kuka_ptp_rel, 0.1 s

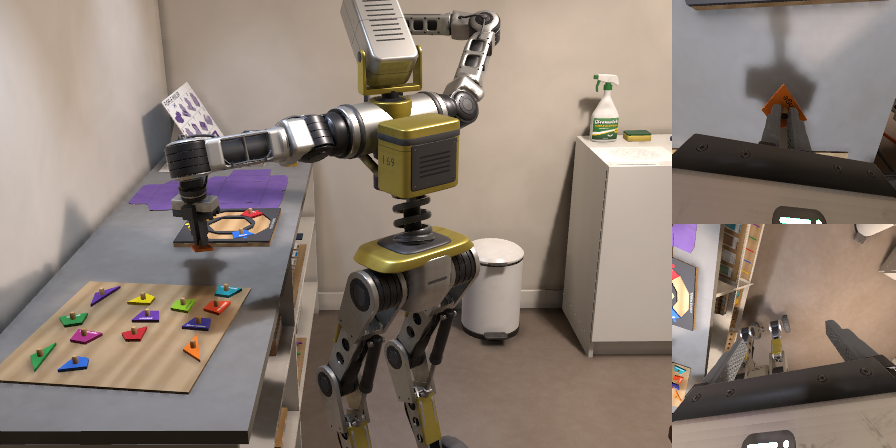R joints -30 133 49 103 -52 91 -138, 394 -249 355, 0 0 -100, 0 -100 0, 110. L joints 52 93 -71 118 -94 68 -27, 324 398 77, 6 -9 -99, -80 -60 0, 11. Torso joints 416. Base. Camera -1405 1116 794, 78 -51 -35, -56 -83 -3

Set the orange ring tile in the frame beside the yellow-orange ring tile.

L: PTP_REL {A1 1.03, A2 -5.44, A3 1.18, A4 -2.58, A5 -2.15, A6 2.97, A7 9.11}
L: GRIP(0.0)
